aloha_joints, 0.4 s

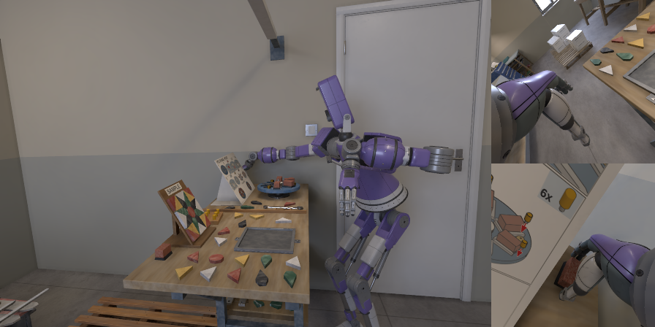R joints 70 74 -33 41 79 -50 -6, 456 -738 32, 0 0 -100, 83 -56 0, 78, tips 15 0 124, 24 94 126, 7 93 126, -10 40 66. L joints 132 91 -94 129 59 -95 84, 415 423 158, 0 0 -100, -64 -77 0, 96, tips 15 12 123, 21 -106 124, 4 -106 125, -13 -107 122. Torso joints 397. Base. Camera 1044 1265 480, -30 -94 -15, -95 31 -5
[2.309, 1.593, -1.636, 2.247, 1.028, -1.657, 1.459, 1.00, 0.015, 0.012, 0.123, 0.021, -0.106, 0.124, 0.004, -0.106, 0.125, -0.013, -0.107, 0.122, 1.215, 1.296, -0.569, 0.718, 1.376, -0.877, -0.108, 0.81, 0.015, 0.000, 0.124, 0.024, 0.094, 0.126, 0.007, 0.093, 0.126, -0.010, 0.040, 0.066, 0.397, 0.000, 0.000, 0.000]

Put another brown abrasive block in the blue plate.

[2.309, 1.592, -1.636, 2.247, 1.028, -1.657, 1.459, 1.00, 0.015, 0.012, 0.123, 0.021, -0.106, 0.124, 0.004, -0.106, 0.125, -0.013, -0.107, 0.122, 1.216, 1.296, -0.569, 0.718, 1.376, -0.877, -0.108, 0.70, 0.015, 0.006, 0.124, 0.024, 0.089, 0.126, 0.007, 0.086, 0.126, -0.010, 0.040, 0.066, 0.397, 0.000, 0.000, 0.000]
